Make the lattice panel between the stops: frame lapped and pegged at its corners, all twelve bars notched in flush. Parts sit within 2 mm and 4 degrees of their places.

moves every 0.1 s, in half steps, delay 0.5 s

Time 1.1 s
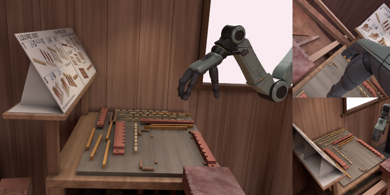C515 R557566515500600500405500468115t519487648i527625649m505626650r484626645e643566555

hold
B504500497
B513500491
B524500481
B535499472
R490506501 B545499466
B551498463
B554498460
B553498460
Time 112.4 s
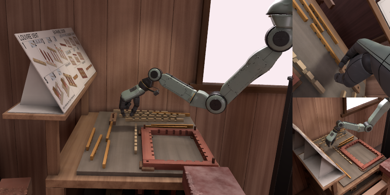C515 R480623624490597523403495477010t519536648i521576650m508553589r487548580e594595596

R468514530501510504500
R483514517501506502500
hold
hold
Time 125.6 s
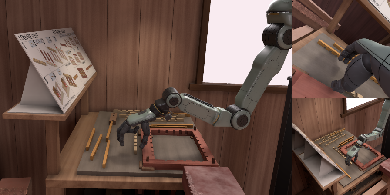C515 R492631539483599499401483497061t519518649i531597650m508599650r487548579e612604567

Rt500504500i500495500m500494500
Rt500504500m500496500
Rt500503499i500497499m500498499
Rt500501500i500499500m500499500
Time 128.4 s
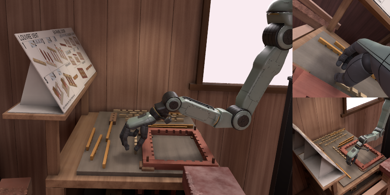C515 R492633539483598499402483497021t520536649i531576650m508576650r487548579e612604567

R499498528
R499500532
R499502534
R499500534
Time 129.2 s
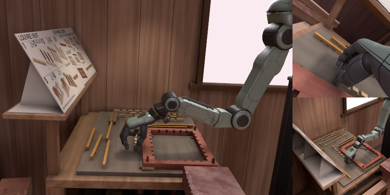C515 R492635547483598499402483496021t520536649i531576650m508576650r487548579e613604569

hold
R499498498
hold
hold
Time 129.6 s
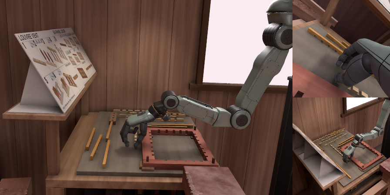C515 R492635554483598499402483496021t520536649i531576650m508576650r487548579e614605572

R501482515499500498500
R502466535501500496500
R501472563500500494500
R501486587500500489500
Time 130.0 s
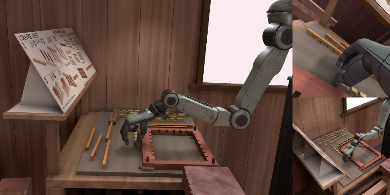C515 R492634554483598499402483497021t520536649i531576650m508576650r487548579e614605572

R503494599500500487500
R503498601500500487500
R503498599500500487500
R503500599502500487500
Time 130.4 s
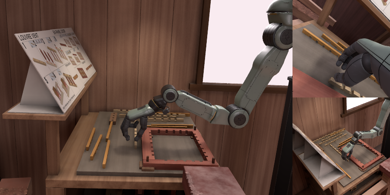C515 R492629562485599499401485497021t520536649i531576650m508576650r487548579e611604574

R503500599502500487500
R503500599500500489500
R501500595500500489500
R501504589500500489500
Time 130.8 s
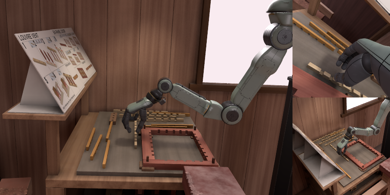C515 R493628584495600499400495496021t520536649i531576650m508576650r487548579e606601582

R502508567501500491500
R503510544502500495500
R501506521
hold
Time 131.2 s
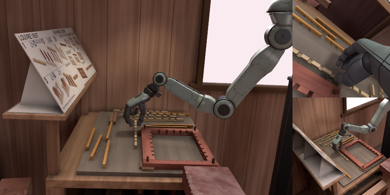C515 R493628606504600499400504496021t520536649i531576650m508576650r487548579e600597591

hold
hold
R500506500
R500514500e498510501
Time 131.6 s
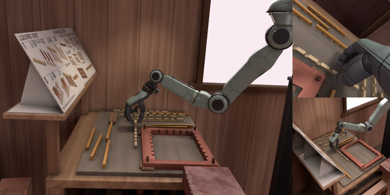C515 R494630616508600500400508496021t520536649i531576650m508576650r487548579e597595596

R500514500499500498500e496514501
hold
hold
hold
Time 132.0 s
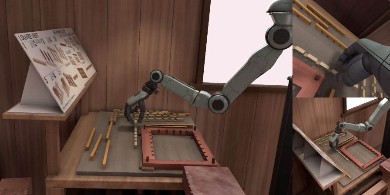C515 R494630617508600501400508496021t520536649i531576650m508576650r487548579e597595596

hold
R499516498
R499528498
R500530500
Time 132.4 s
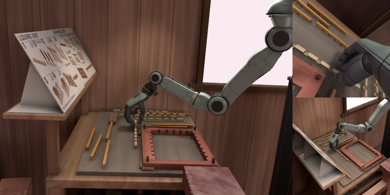C515 R494632617509600500400509496021t520536649i531576650m508576650r487548579e597596596

R500522500
R502514499
hold
hold
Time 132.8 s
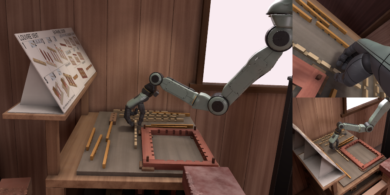C515 R494635616509600500401509496021t520536649i531576650m508576650r487548579e597596596

Rt500502500i500498500m500498500
Rt500506500i500495500m500494500
Ri500495500
Rt500505500i500495500m500494500
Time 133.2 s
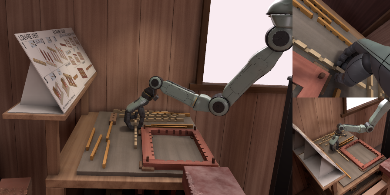C515 R494639616509600500400509496021t520536649i531576650m508576650r487548579e598597595

Rt500505500i500495500m500494500
Rt499500500i500494500m500499500
Rt500503498i499498499m500498498
Rt500508497i499498498m500497497r500501498
Rt501513496i499497498m500495498r500500496
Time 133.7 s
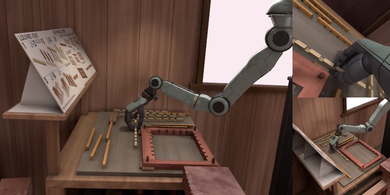C515 R494639616509600500400509496011t520541649i531571650m508571650r487548579e598597595

hold
R500494500t501510497m499495498r500500496
R502472499i499495498r500500497
R507446495r500500497
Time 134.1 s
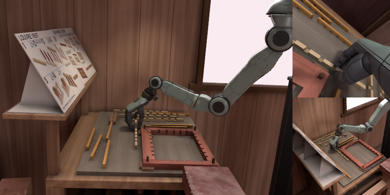C515 R494639616509600500400509496009t520541649i531568650m508569650r487548579e598597595

R526432484r500501497
R548432473
R569452461r500501497
R583476452
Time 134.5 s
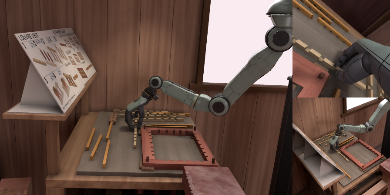C515 R494638616509600500401509496007t520544648i531570650m508569650r487548574e598597595

R588492448r500501497
R588500450
R588502450
R588502450r500502499
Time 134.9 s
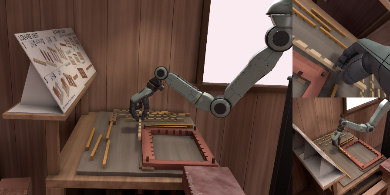C515 R504623611508600501400508496007t520543648i531569650m508569650r487549571e603600593

R588502450
R590504447
R590502447
R588502450
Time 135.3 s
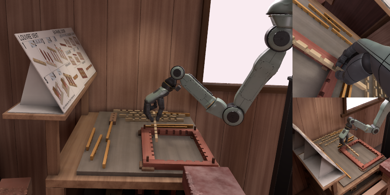C515 R523621600508600501400508496007t520543648i531569650m508569650r487550568e618608586

R587506451
R581510453
R561514464
R539518478
